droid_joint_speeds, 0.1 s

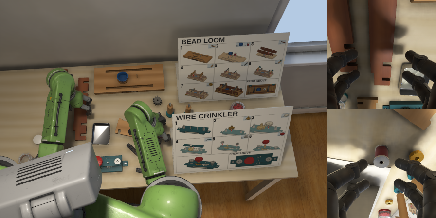R joints -23 -28 63 67 26 -127 39, 439 -131 63, 12 -29 -95, 91 42 -1, 39, tips 18 -28 147, 18 28 147, -18 28 147, -18 -28 147. L joints 2 -20 72 50 45 -127 141, 484 213 80, 0 0 -100, 14 -99 0, 70, tips 18 43 146, 18 -43 147, -18 -43 147, -18 43 147. Torso joints 752. Base. Camera -25 -194 1469, 37 4 -93, 12 -99 0

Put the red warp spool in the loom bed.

[0.06, 0.08, -0.18, -0.05, -0.14, 0.25, -0.16, 0.69, 0.000, 0.000, 0.000, 0.000, 0.000, 0.000, 0.000, 0.000, 0.000, 0.000, 0.000, 0.000, 0.00, 0.00, 0.00, 0.00, 0.00, 0.00, 0.00, 0.44, 0.000, 0.000, 0.000, 0.000, 0.000, 0.000, 0.000, 0.000, 0.000, 0.000, 0.000, 0.000, 0.000, 0.000, 0.000, 0.00]
